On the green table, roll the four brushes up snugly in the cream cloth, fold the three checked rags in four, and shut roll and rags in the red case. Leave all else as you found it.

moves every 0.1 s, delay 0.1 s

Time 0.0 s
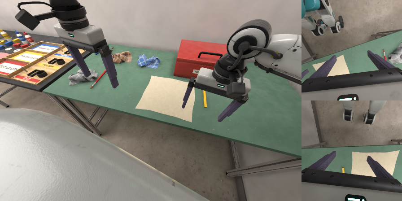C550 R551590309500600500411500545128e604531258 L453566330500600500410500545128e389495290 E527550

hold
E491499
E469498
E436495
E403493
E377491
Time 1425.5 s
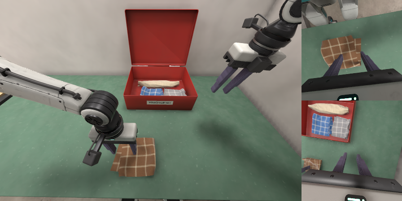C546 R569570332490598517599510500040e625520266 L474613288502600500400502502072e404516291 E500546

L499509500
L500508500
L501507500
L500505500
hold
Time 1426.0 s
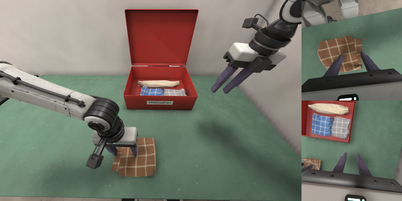C546 R569570332490598517599510500040e625520266 L474618288503600500400503503072e404520292 E500546

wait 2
L500500500
L500501500
L500503500
L500503500
L500503500
L500503500
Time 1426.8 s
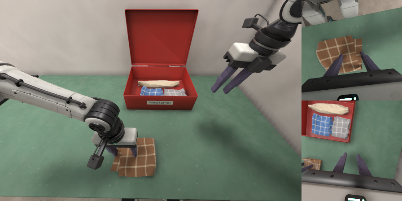C546 R569570332490598517599510500040e625520266 L474619288503600500400503503072e404521292 E500546

L500504500
hold
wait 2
L500504500500500500496
L499504500
L498503500499500500490
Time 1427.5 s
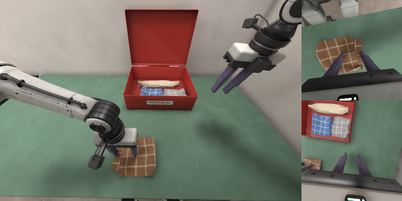C546 R569570332490598517599510500040e625520266 L474620288503600500400503503071e404521292 E500546

L497503500499500500497
hold
L497504500
L497504500500499500493
L496503499
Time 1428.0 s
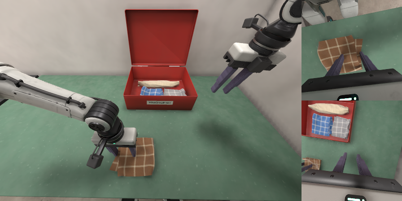C546 R569570332490598517599510500040e625520266 L474620288503600500400503503065e403521292 E500546

L496503499
L497503500500500501490
L497503500500500501494
L497503500
hold
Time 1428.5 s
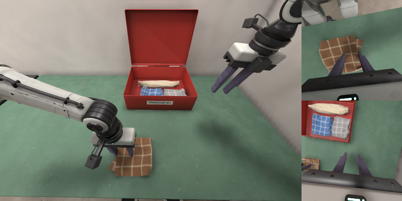C546 R569570332490598517599510500040e625520266 L473620288503600500400503503053e402521291 E500546

hold
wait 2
L499497500
L498493500
L499491499
L500489499500500501495
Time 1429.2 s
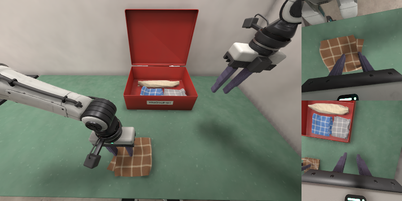C546 R569570332490598517599510500040e625520266 L472618288503600500400503502052e402520291 E500546

L505488499
L511488498500500501489
L513489497
L514489498500500501483
L513488497
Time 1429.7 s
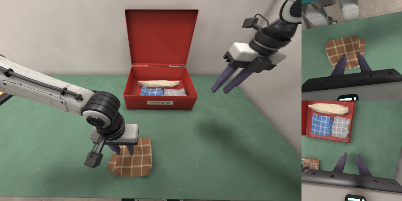C546 R569570332490598517599510500040e625520266 L476612287501600500400501502041e405517292 E500546

L513488497500500501495
L513488498
L514490497500500500494
L518495496e520494505
L522500495500500500494
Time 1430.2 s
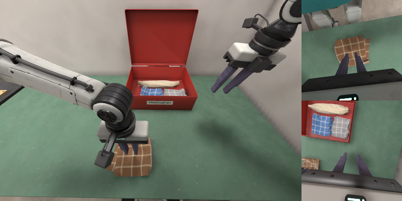C546 R569570332490598517599510500040e625520266 L483605286500600500400500502024e413513294 E500546

L524502495
L524503495499501500494
L523503494
L523503494500500500496
L524503495
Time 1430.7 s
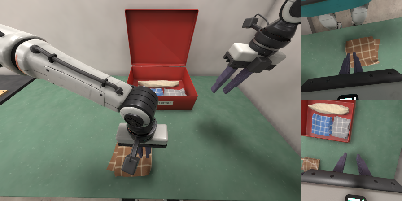C546 R569571332490598517600510500040e625520266 L496606283499600499400499503012e428513298 E500546

L523504495
L515510496
L508517498e512505502
L504520499e509507502
L502518499
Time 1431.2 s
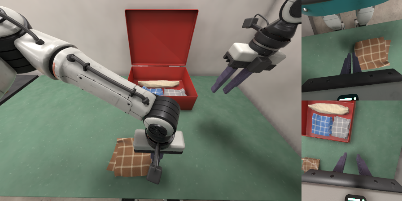C546 R569570332490598517600510500040e625520266 L506611281499600499400499503007e439515300 E500546

L497511499
L490504500
L487501500
L486501500
L486500501
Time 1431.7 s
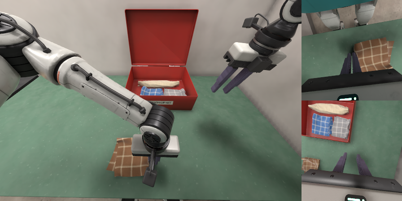C546 R569570332490598517599510500040e625520266 L503616280499600499400499503007e438518301 E500546

L487500501
L487501501
L487501500500500500500
L486502501
L486503501
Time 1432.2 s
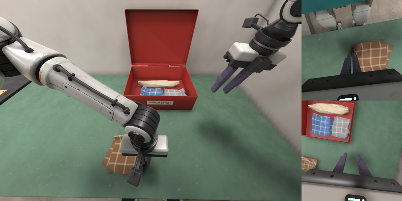C546 R569570332490598517599510500040e625520266 L495616281500600500400500503007e430517300 E500546

L486503501
L486503501
L486502502
L486501501
L486500501e487497496
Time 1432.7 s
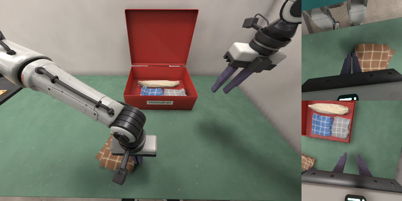C546 R569570332490598517599510500040e625520266 L488618281500600500400500503007e422518298 E500546

L486500501e488495495
L486500501
L487500502
L487500501
L486501501
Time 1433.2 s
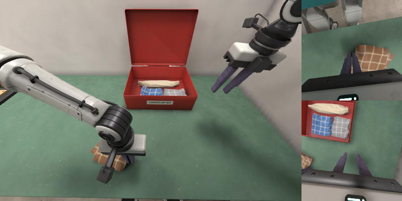C546 R569570332490598517599510500040e625520266 L480618282500600500400500503007e415516296 E500546

L486501501
L487500501
L488499501
L488498501
L489497502
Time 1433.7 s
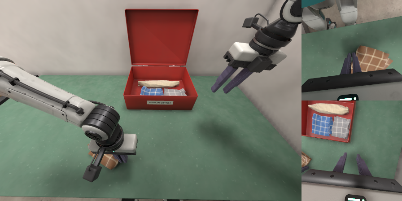C546 R569570332490598517599510500040e625520266 L473618282500600500400500503007e407516292 E500546

L490497502500500500513
L493493503
L496489504500500500528
L498487505
L498487505500500500531
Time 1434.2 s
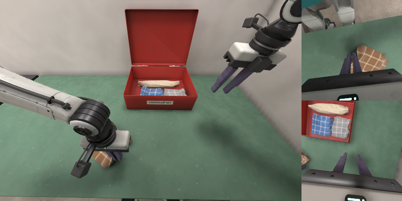C546 R569570332490598517599510500040e625520266 L468615284500600500400500503019e401515288 E500546

L499488505
L499488505e499490495
L499493503e500493497
hold
L500500500
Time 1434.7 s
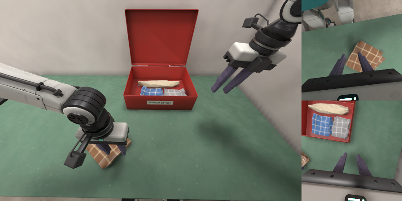C546 R569570332490598517599510500040e625520266 L468609286500600500400500503050e399511286 E500546

hold
L499499501500501500503
L491497506500505500500
L484495512500509500506
L481494514500511499500
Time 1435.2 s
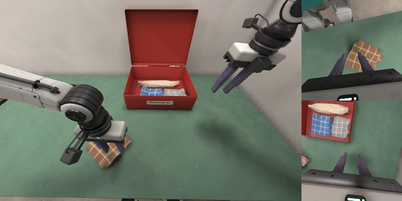C546 R569570332490598517599510500040e625520266 L465608288500600500400500508050e397511284 E500546

L480493515500512499510
L480493515500512499500
L481494514500512500500
L483499513500512500500
L486503512500512500503
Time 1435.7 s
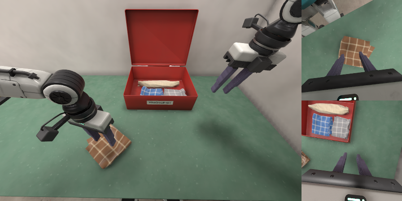C546 R569570332490598517599510500040e625520266 L454604296502600499405502530060e386514275 E500546

L487506512501511501500
L487506512501511501500
L486506512500511500500e495503495
L486506512500511500503
L487505512500511500500
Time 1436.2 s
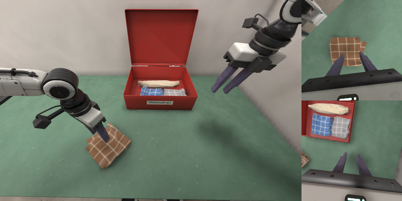C546 R569570332490598517599510500040e625520266 L447607303502600499414502550066e382517272 E500546

L488505511500511500500
L492503506
L497501502501502501500
hold
L501500500500500500500
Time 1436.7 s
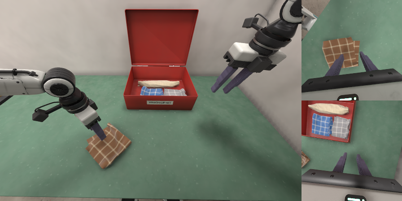C546 R569570332490598517599510500040e625520266 L443609306501600499421501561066e380519271 E500546

hold
hold
L498499500500507500497
L497498501500515500500
L496499501500517500500
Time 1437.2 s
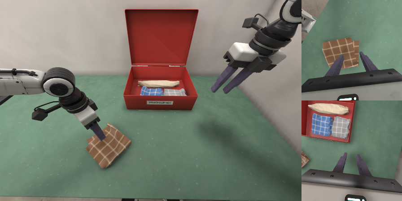C546 R569570332490598517599510500040e625520266 L442609306501600499425502567066e380519270 E500546

L496499500501517500500
L496499500501517500500e499497497
L496498500500517500496e498498497
L496498501500517500500e499500498
R500500500 L496499500500517500500
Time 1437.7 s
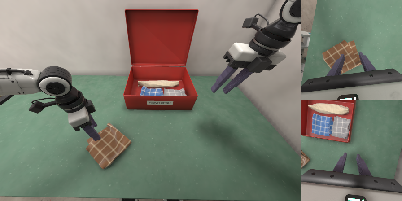C546 R569570332490598517599510500040e625520266 L440608306501600499451501587059e379519269 E500546

L496499500500517500500
L497499500500517500497
L496499500500517500500
L496499501500517500500
L496501501500517500500
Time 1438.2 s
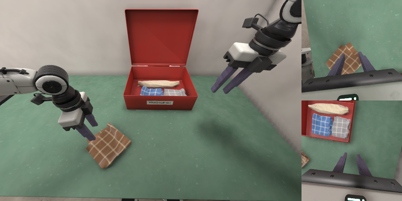C546 R569570332490598517599510500040e625520266 L438607307501600499482501598056e377520267 E500546

L497502500501517500497
L497503500501517500500
L497503500500517500500
L497503500500517500500e500499499
L497503500500517500500
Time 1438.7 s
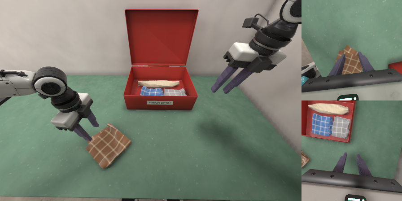C546 R569570332490598517599510500040e625520266 L436609307500600499515501599053e376522266 E500546

L497503500500517500500
L496504501500517500496
L496504501501518500500
L497503500501518500495
L497503500500517500500
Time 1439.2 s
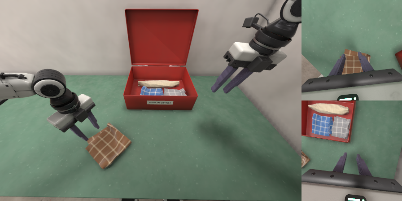C546 R569570332490598517599510500040e625520266 L434610307500600500547500588048e375522265 E500546

L497503500500517500500
L497503500500517500500e498500498
L497503500500516500500
L498502501500510500500
hold
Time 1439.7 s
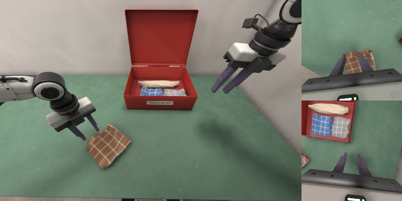C546 R569571332490598517599510500040e625520266 L433612307500600500572500569048e375524264 E500546

hold
hold
L500504499
L501508499
L501510499
L500509500501500500500
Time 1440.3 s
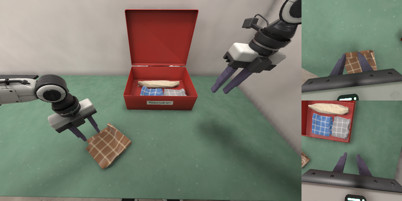C546 R569571332490598517599510500040e625520266 L433615307500600500573500569048e375524265 E500546

L500507500
L500506500
L500505500
L500505500
hold
